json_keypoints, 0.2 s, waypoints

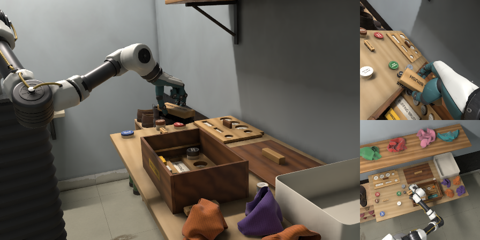R 491 -412 196, 11 1 -99, 99 11 11, 39, tips 15 19 124, 24 74 126, 6 74 125, -10 43 56, -22 41 51. Base. Camera -71 -1401 476, 49 83 -27, 85 -52 -6
{"arm": {"points": [477.2, -413.2, 315.0, 461.5, -415.1, 192.4, 520.2, -408.4, 199.2], "thumb": [15.0, 19.2, 124.4], "index": [23.8, 73.6, 125.6], "middle": [5.9, 73.6, 125.2], "ring": [-10.1, 42.6, 55.8], "little": [-21.7, 41.4, 50.7]}, "base": [0.0, 0.0, 0.000]}

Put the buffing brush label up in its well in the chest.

{"arm": {"points": [468.3, -439.7, 304.8, 459.4, -439.6, 183.0, 503.6, -441.5, 188.0], "thumb": [16.0, 34.3, 121.3], "index": [23.4, 66.0, 124.3], "middle": [6.3, 66.5, 123.2], "ring": [-10.6, 42.1, 56.4], "little": [-21.1, 41.0, 51.5]}, "base": [0.1, -0.1, 0.000]}
